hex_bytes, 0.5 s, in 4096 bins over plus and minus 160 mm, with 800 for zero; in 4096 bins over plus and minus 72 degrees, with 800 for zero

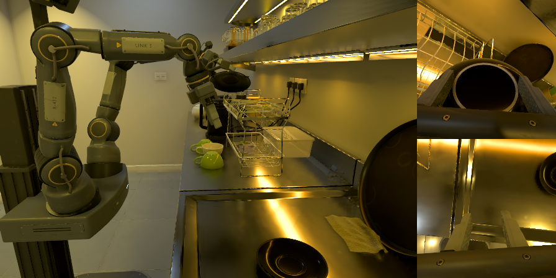R 18 157 756, 35 93 8, 24 -1 -97, 40. L 86 30 1068, 87 46 -19, 10 -53 -84, 90. Camera 446, 0 27 96, 100 1 0

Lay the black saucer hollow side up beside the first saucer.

8BE4153A1A168309E5A2630AABB6646BB730549461
